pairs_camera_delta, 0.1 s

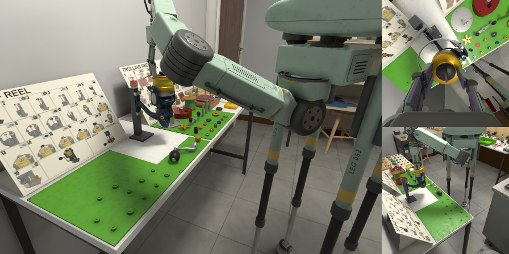R -105 -204 806, -1 91 41, 88 -18 43, 55. Base. Camera 431, 1 -91 -41

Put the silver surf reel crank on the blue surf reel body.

position x=+0 y=-16 z=-7 rotation rx=+0.0 ry=-0.1 rz=+0.0 grip=-1 | base forward=+0 left=+0 turn_left=+0.0
